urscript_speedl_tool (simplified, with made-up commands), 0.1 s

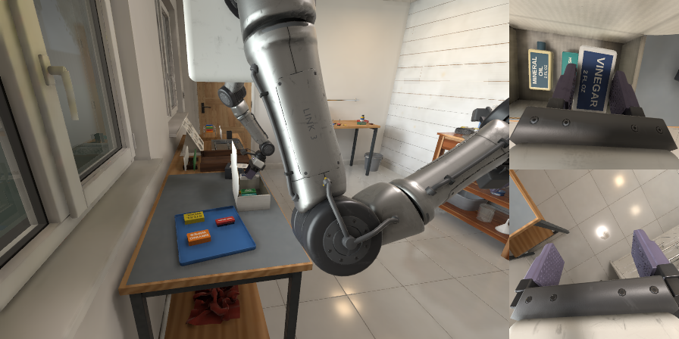R 437 193 458, 21 79 58, 97 -11 -20, 94. L -25 477 1198, -54 84 -8, -14 0 99, 46. Base. Camera 605, 1 35 94, 100 -2 0

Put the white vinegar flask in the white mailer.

right: speedl(in_tool([0.000, 0.000, 0.000, 0.00, 0.00, 0.00]), a=5)
right: rq_move(0)
left: speedl(in_tool([0.002, 0.014, 0.012, 0.04, 0.01, -0.05]), a=5)
left: rq_move(139)
set_base([0.000, 0.000, 0.00])
